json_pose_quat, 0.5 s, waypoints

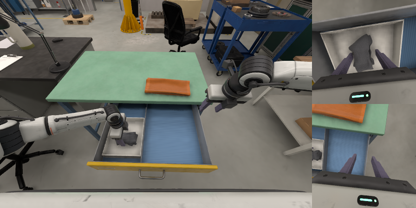R 451 -244 280, 27 -1 -96, -5 -100 -1, 60. L 424 192 29, 0 0 -100, 100 -3 0, 90. Base. Head 0 52. Camera 146 0 699, 62 0 -78, 0 -100 0
{"right": {"position": [0.451, -0.244, 0.280], "rotation": [0.001, -0.990, 0.026, -0.138], "gripper": 0.060}, "left": {"position": [0.424, 0.192, 0.029], "rotation": [0.001, 0.716, 0.698, 0.003], "gripper": 0.090}, "base": [0.000, 0.000, 0.000], "head": [-0.001, 0.900]}

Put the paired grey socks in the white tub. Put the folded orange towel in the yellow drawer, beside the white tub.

{"right": {"position": [0.454, -0.247, 0.281], "rotation": [-0.001, -0.990, 0.019, -0.140]}, "left": {"position": [0.424, 0.192, 0.133], "rotation": [-0.001, 0.715, 0.699, 0.001]}, "base": [0.000, 0.000, 0.001], "head": [-0.003, 0.899]}
